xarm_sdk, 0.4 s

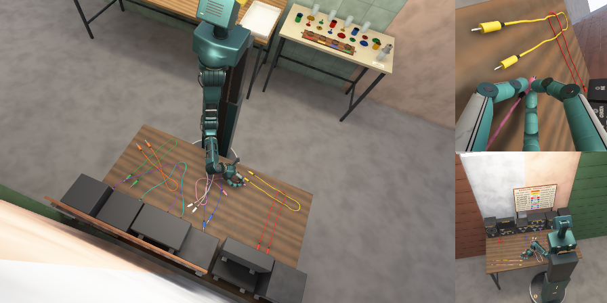R 276 315 37, 3 83 -56, 88 25 41, 8, tips 0 -14 152, 8 5 150, -12 7 152. Base. Camera 831 304 1374, -47 -10 -88, -39 91 11
arm.set_servo_cartesian([276.0, 314.9, 37.2, 143.6, -46.0, 133.9])
arm.set_gripper_position(45)
arm.move_thumb(0.0, -13.9, 151.8)
arm.move_index(7.9, 4.6, 150.2)
arm.move_middle(-11.7, 6.7, 151.8)
base.move(0.0, 0.0, 0.0)

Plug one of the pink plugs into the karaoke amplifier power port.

arm.set_servo_cartesian([276.3, 315.1, 53.4, 143.5, -46.0, 134.2])
arm.set_gripper_position(0)
arm.move_thumb(0.0, -10.6, 150.3)
arm.move_index(8.0, 4.7, 150.0)
arm.move_middle(-8.9, 4.3, 150.3)
